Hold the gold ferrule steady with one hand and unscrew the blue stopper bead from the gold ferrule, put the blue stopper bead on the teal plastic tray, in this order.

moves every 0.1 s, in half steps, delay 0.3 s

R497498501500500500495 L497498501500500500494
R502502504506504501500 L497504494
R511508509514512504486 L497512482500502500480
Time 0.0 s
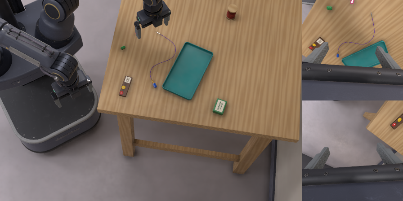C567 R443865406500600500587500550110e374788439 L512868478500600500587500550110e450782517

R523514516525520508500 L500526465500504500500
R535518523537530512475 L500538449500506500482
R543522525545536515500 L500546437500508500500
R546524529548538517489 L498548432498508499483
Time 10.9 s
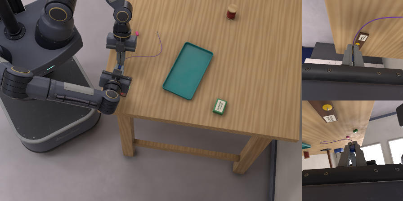C567 R481891450512550586402495517012e400835405 L481895453493587451599500486002e451783518

R498496496486444404500
R497496498493466440500
R497498498499486478500
hold
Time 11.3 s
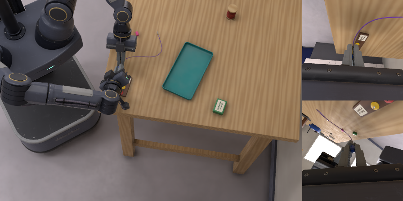C567 R481891450512550586428564473012e398838402 L481895453493587450599500486003e451783518

R498496499500500500500
R497496498500502500510
hold
hold
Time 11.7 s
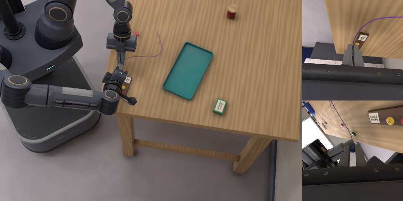C567 R481891450512550586453579461012e398840400 L481895453493587450599500486003e451783518

hold
hold
hold
R497500501500504507500
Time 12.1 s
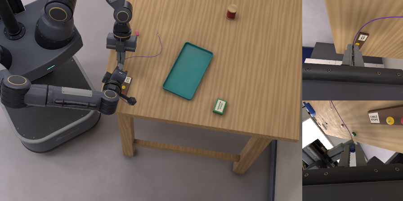C567 R481891450512550586453579461016e398840400 L481895453493587450599500486003e451783518

R499500502505524542500
R499498502512546579500
R496498502514556596500
R497498501513558600500
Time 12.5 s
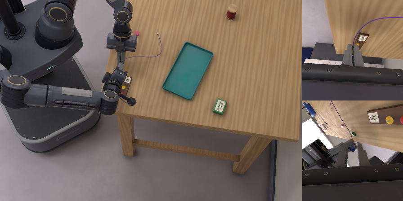C567 R480891450512550586450578462022e398840400 L481895453493587451599500486003e451783518

R497498501514558599500
R497498501513558600500
R497500501513558600500
R499500502514558599500
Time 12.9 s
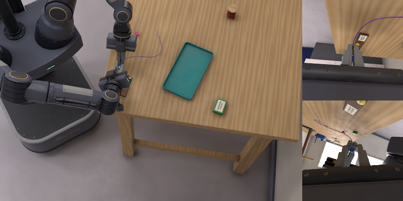C567 R481891450512550586405530496022e399836403 L481895453493587451599500486003e451783518

R497498501515558601500
R496498502515558601500
R497498501513558600500e509486524
R497498501513558600500
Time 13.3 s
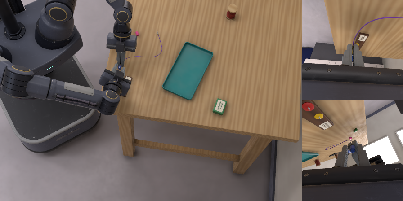C567 R481891450512550586417457537022e401833407 L481895453493587451599500486003e451783518

R499498502513558600500
R499500502513560600500
R497500501513558598500
R496498502514558599500
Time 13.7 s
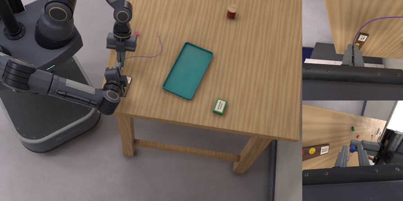C567 R481891450512550586489415551022e403830412 L481895453493587451599500486003e451783518

R496498502514558599500
R497500501515560601500
R497500501515560601500
R497500501515558601500
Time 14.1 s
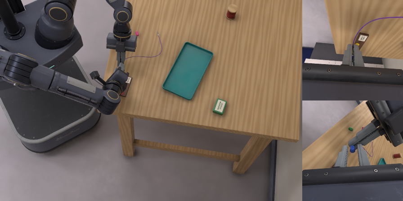C567 R481891450512550586568433529022e404828416 L481895453493587451599500486003e451783518

R497498501514558599500e513498526
R497498501513560600500
R498498503514558599500
R497500501513558600500
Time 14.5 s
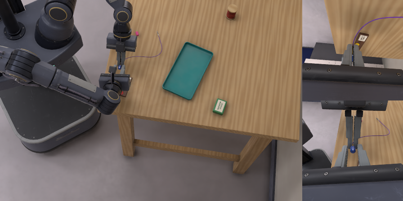C567 R481891450512550586599500486022e405828419 L481895453493587451599500486003e451783518

R497500501514558603500
R499496502514558599500
R499498502514558599500
R497498501513554593478
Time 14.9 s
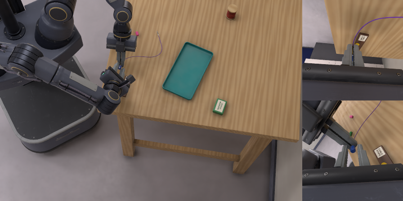C567 R481892450512550586558566453022e407827424 L481895453493587451599500486003e451783518

R497498501509536561500
hold
hold
R497498501500500500500
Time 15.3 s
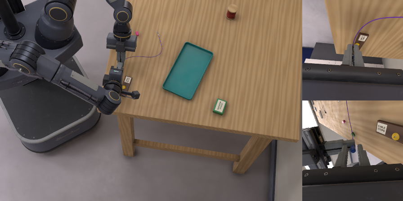C567 R481891450512550586478586453022e408827426 L481895453493587451599500486003e451783518

hold
R497498501500496493500
R497498501495476458500
R497498501489454420500
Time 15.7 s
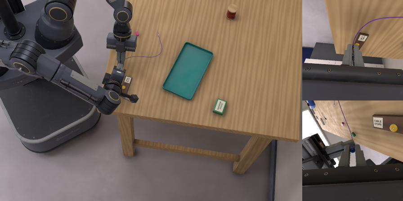C567 R481891450512550586467584456011e408827427 L481895453493587451599500486003e451783518

R497498501486444401500
R497498501486442401500
R497498501487440400500e498504492
R497498501487442400500
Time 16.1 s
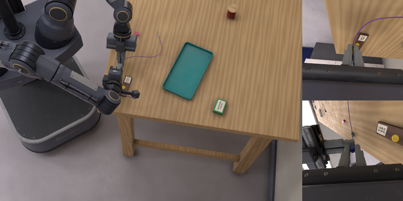C567 R481892450512550586502586449011e408827425 L481895453493587451599500486003e451783518

R497498501487442400500
R497496501486440397500
R497496501487440400500
R497496501487442400500
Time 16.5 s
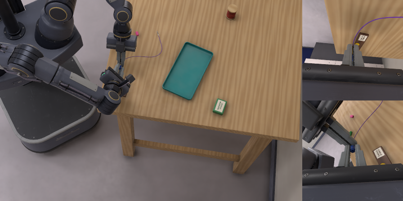C567 R481892450512550586576550460011e407827423 L481895453493587451599500486003e451783518

R497496501488440398500
R497496501487442400500
R497498501487442400500
R497496501487442400500
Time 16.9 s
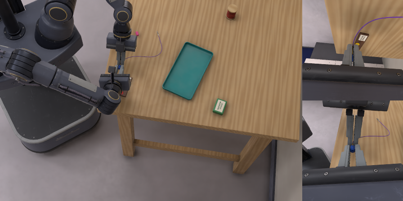C567 R481892450512550586598478499011e405828419 L481895453493587451599500486003e451783518

R497498501487440400500
R496496500487440400500e495508488
R496496500487442400500
R497496501487442400500
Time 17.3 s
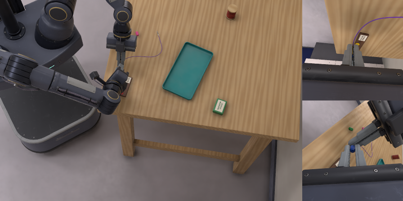C567 R481891450512550585549422539011e404829414 L481895453493587451599500486003e451783518

R496496500487442400500
R496498500487440400500
R497498498487440400500
R498498499487440400500
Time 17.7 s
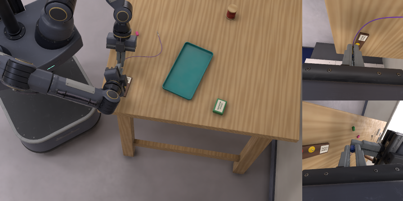C567 R481891450512551585465422551011e402831411 L481895453493587451599500486003e451783518

R497496498486440397500
R497496498488442398500
R497498498487442400500
R497498498486442401500
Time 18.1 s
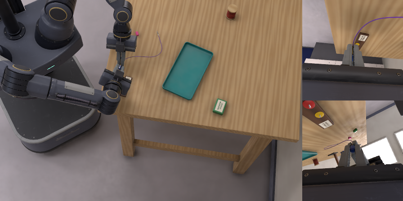C567 R481891450512550586406477526011e401834407 L481895453493587451599500486003e451783518

R497496498487442400500
R497496498488446405500
R497496498492466442500
hold
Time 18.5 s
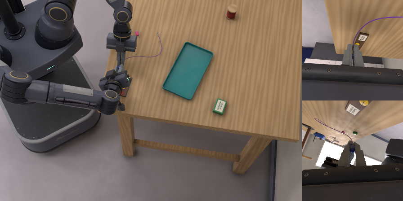C567 R481891450512551585415549483011e399837403 L481895453493587450599500486003e451783518

hold
hold
R498496499500500500511
hold
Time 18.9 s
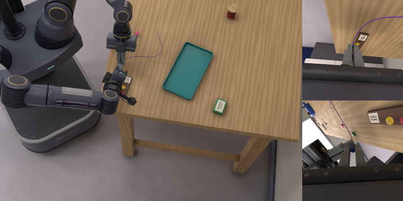C567 R481891450512551585452578460011e398840400 L481895453493587450599500486003e451783518

hold
hold
hold
hold
R496500502503514523500
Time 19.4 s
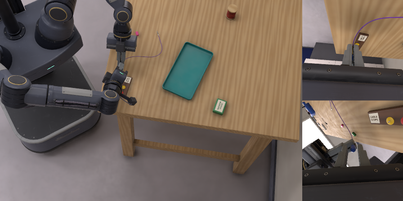C567 R481891450512551585452578460022e398840400 L481895453493587451599500486003e451783518

R496500502510536562500
R497498501513552589500e510480519
R497498501513558598500
R497498501514560603500
R497500501515558601500
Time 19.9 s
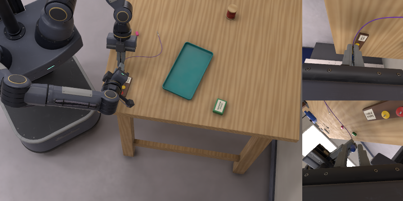C567 R481891450512550586432567470022e398839401 L481895453493587451599500486003e451783518

R497500501514558599500
R496498502513560600500
R497498501514560603500
R499498502515558601500
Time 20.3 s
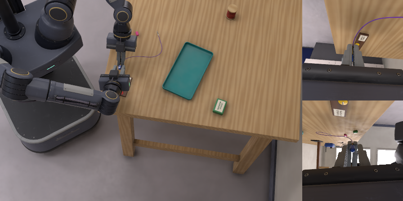C567 R481891450512550586401502512022e400835405 L481895453493587451599500486003e451783518

R499500502514556599500
R496498502514556599500
R497498501513560600500
R497498501513560600500
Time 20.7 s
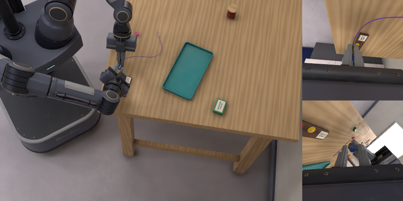C567 R481891450512550586441434547022e402832409 L481895453493587451599500486003e451783518

R497498501514558599500
R496500502515558601500e511494525
R496500502515558601500
R499498502515560601500
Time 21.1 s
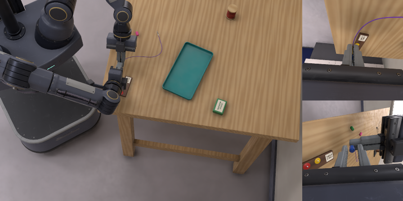C567 R481891450512550586522414547022e403829413 L481895453493587451599500486003e451783518

R497498501514558599500
R497498501513558600500
R497500501513558600500
R499500502513558600500
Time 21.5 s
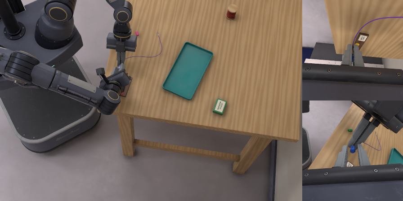C567 R481891450512550586588455513022e405828417 L481895453493587451599500486003e451783518

R496498502514558599500
R497498501513560600500
R497498501513560600500
R499500502514558599500
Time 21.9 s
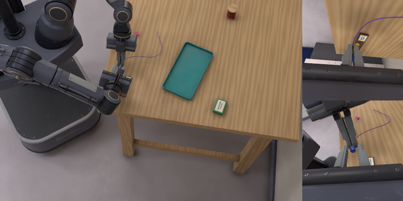C567 R481891450512550586592528471022e406827421 L481895453493587451599500486003e451783518

R497500501514558599500e510504519
R497498501515558601500
R498498503510546578478
R497498501504522537500
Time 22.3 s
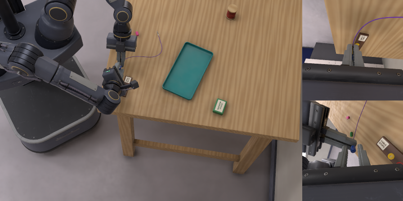C567 R481891450512550586530581449022e407827424 L481895453493587451599500486003e451783518

hold
hold
hold
R497498501500500500500
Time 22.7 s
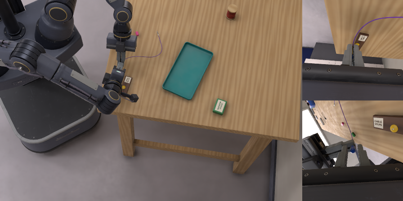C567 R481891450512550586468584456022e408827427 L481895453493587451599500486003e451783518

R497498501497488477500
R497498501492464438500
R497498501488446410500
R498498499487442400500
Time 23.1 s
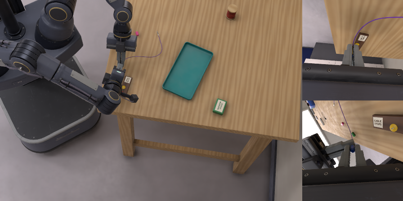C567 R481891450512550586467584456011e408827427 L481895453493587451599500486003e451783518

R498496499486442397500
R497496501486442397500e497500489
R497496501487442400500
R499496502487442400500
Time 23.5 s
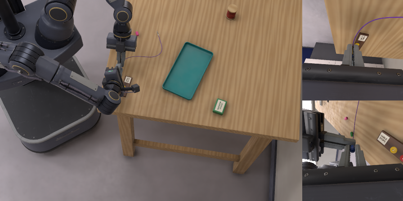C567 R481892450512550586533580449011e407827424 L481895453493587451599500486003e451783518

R497496501487442400500
R497496501487440400500
R497496501487440400500
R497496501487442400500
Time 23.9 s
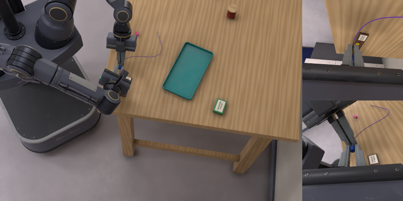C567 R481892450512550585593524472011e406827421 L481895453493587450599500486003e451783518

R497496501488442401500
R496496500487440400500
R496496500488440398500
R496496500487442400500e495506485
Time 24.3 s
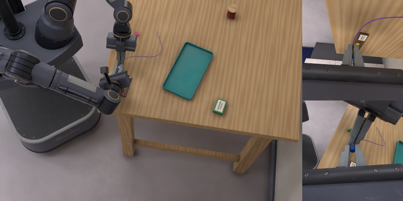C567 R481891450512551585586452516011e405828417 L481895453493587450599500486003e451783518

R496496500487440400500
R496496500487440400500
R496498500487440400500
R497498498487442402500
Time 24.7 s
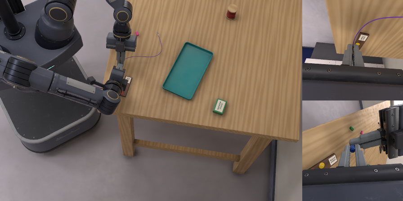C567 R481891450512550586518414548011e403829413 L481895453493587451599500486003e451783518

R497498498487442400500
R497498498487442400500
R497498498486442401500
R497498498487442400500
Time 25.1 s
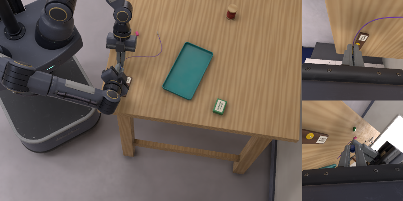C567 R481891450512550586436438545011e402832409 L481895453493587451599500486003e451783518

R497498498487442400500
R497498498487442400500
R497498498487440400500e494516487
R498498496487442400500
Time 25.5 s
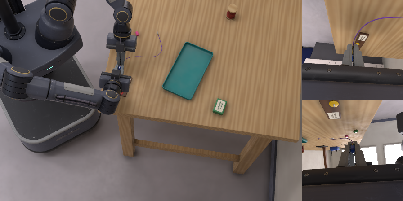C567 R481891450512550586401506510011e400835405 L481895453493587451599500486003e451783518

R498496496488454421500
R498496496494478462500
hold
R497498498501500498500
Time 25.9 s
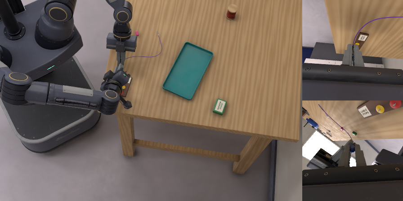C567 R481891450512550586436570468011e399839402 L481895453493587450599500486003e451783518

hold
hold
R498496499499502502511
hold
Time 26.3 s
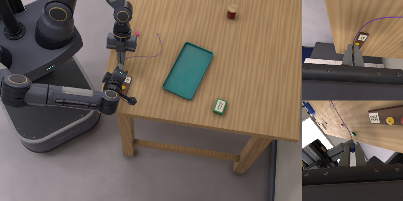C567 R481891450512550586453579460011e398840401 L481895453493587450599500486003e451783518

hold
R497498498502500501500
hold
hold
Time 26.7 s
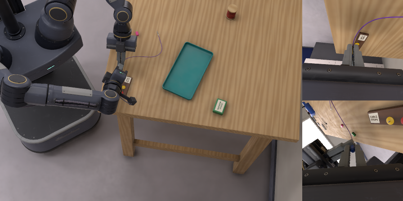C567 R481891450512551585453578460012e398839401 L481895453493587450599500486003e451783518

R499498502503514523500
R499498502508536562500
R497498501512554590500
R497498501514560599500
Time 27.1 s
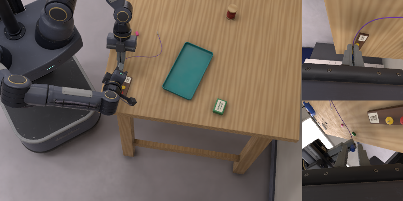C567 R480891450512550586452579461022e398840401 L481895453493587451599500486003e451783518

R497498501515560601500
R497498501514556599500
R497498501513558600500
R496498502513558600500
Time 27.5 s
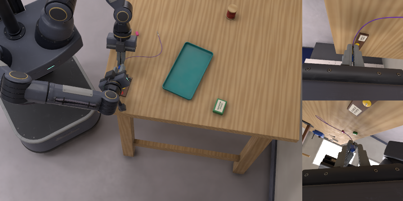C567 R481891450513550586408538491022e399836403 L481895453493587451599500486003e451783518

R496500502515558601500
R497500501515558601500
R497498501513558600500
R499498502513558600500e510488527
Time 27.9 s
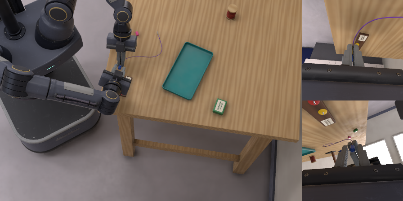C567 R481891450512550586412466533022e401833407 L481895453493587451599500486003e451783518

R497498501514558599500
R499498502515560601500
R497498501514558599500
R496500502513558600500
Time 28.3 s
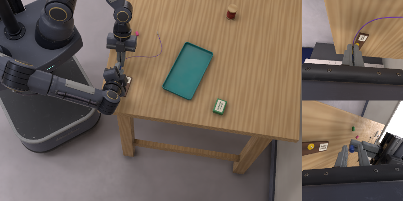C567 R481891450512550586478417552022e402830412 L481895453493587451599500486003e451783518

R496500502514558599500
R499500502515558601500
R497498501514558599500
R497498501513558600500
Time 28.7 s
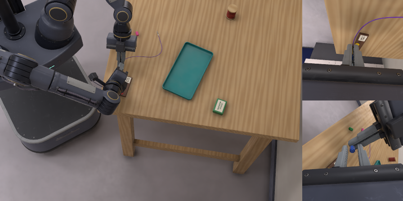C567 R481891450512550586560428534022e404829416 L481895453493587451599500486003e451783518

R497498501513560600500
R497500501513558600500
R497498501514558599500e510498522
R499500502514558599500
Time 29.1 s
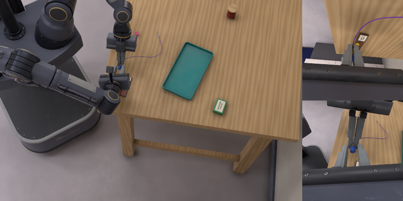C567 R481891450512550586599490492022e405828419 L481895453493587451599500486003e451783518

R498500503515560601500
R497498501513558600500
R496498500512560602500
R497498501513558600500
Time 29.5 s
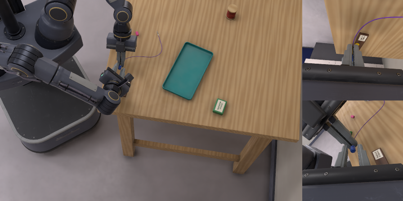C567 R481891450512550586566560455022e407827423 L481895453493587451599500486003e451783518

R499498502511546576478
R497498501506522538500
R497498501
R497498501500500500500
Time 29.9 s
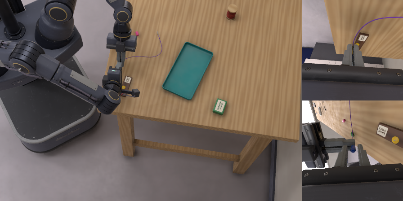C567 R481891450512550586486586451022e408827426 L481895453493587451599500486003e451783518

hold
hold
R497498501497488477500
R497498501492464438500
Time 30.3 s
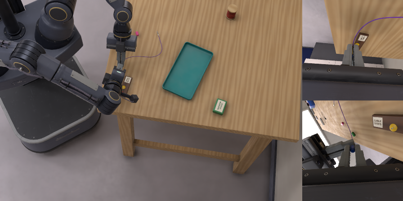C567 R481891450512550586467583456011e408827427 L481895453493587451599500486003e451783518

R497498501488448410500
R497498501487444402500e498502492
R497498501487442400500
R499498502487442400500
